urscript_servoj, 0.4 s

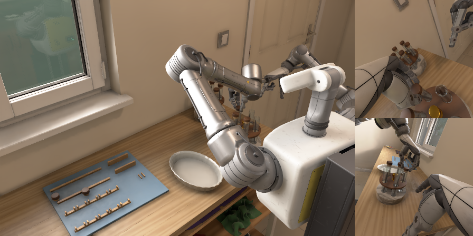R joints 37 65 -5 95 119 -96 -28, 559 -367 1025, -24 28 -93, 35 92 19, 73, tips 9 -10 133, 16 112 134, 7 47 80, -11 43 71. L joints 118 28 -98 116 72 -66 113, 544 -146 1038, -4 -3 -100, -99 15 4, 25, tips 15 -29 134, 26 -69 136, 7 -70 135, -11 -47 60. Torso joints 669. Base. Camera -424 741 1799, 73 -42 -54, -51 -86 -1
servoj([0.6491, 1.1297, -0.0836, 1.6570, 2.0817, -1.6705, -0.4903]) # right
rq_move(76) # right
set_thumb([0.009, -0.010, 0.133]) # right
set_index([0.016, 0.112, 0.134]) # right
set_middle([0.007, 0.047, 0.080]) # right
set_ring([-0.011, 0.043, 0.071]) # right
servoj([2.0626, 0.4879, -1.7065, 2.0236, 1.2499, -1.1471, 1.9682]) # left
rq_move(194) # left
set_thumb([0.015, -0.029, 0.134]) # left
set_index([0.026, -0.069, 0.136]) # left
set_middle([0.007, -0.070, 0.135]) # left
set_ring([-0.011, -0.047, 0.060]) # left
set_torso([0.669])
set_base([0.000, 0.000, 0.0000])

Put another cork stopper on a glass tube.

rq_move(75) # right
set_thumb([0.008, -0.010, 0.133]) # right
set_middle([0.007, 0.046, 0.079]) # right
rq_move(150) # left
set_thumb([0.014, -0.020, 0.135]) # left
set_index([0.026, -0.080, 0.136]) # left
set_middle([0.007, -0.079, 0.135]) # left
set_ring([-0.011, -0.044, 0.067]) # left
set_base([0.000, 0.000, -0.0002])
